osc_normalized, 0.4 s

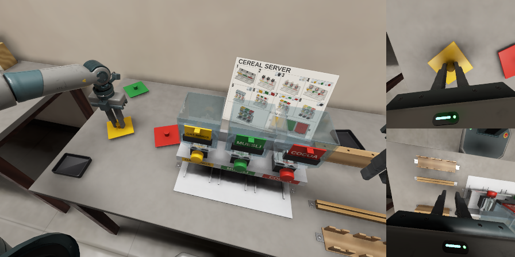R 437 -346 238, 0 0 -100, 0 100 0, 29. L 598 476 28, 0 0 -100, 9 -100 0, 24. Base. Camera 131 20 636, 64 16 -75, 24 -97 0

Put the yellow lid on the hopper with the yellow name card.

[0.000, 0.000, 0.000, 0.000, 0.000, 0.000, 0.55, -0.078, -0.231, 0.441, 0.001, -0.004, -0.112, 1.00, 0.000, 0.000, 0.000]
